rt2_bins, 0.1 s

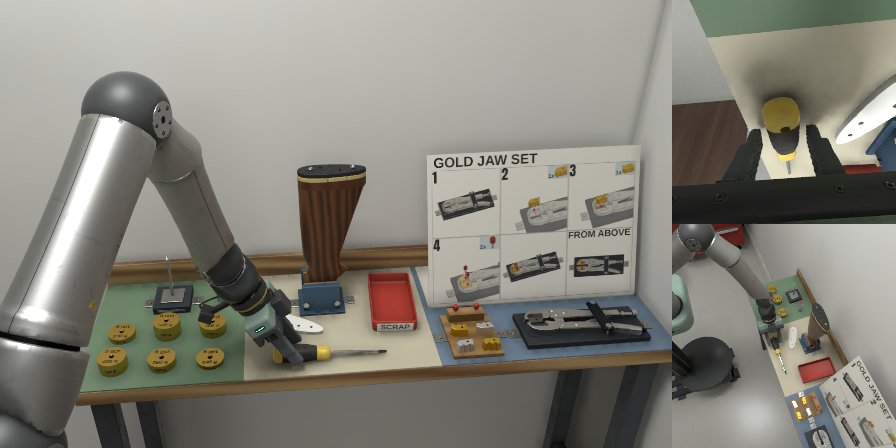R 474 -293 29, -1 -51 -86, 100 -1 0, 45. Camera -435 -286 821, 86 -8 -51, -10 -100 -1

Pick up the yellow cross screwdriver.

0 128 127 126 128 128 128 150
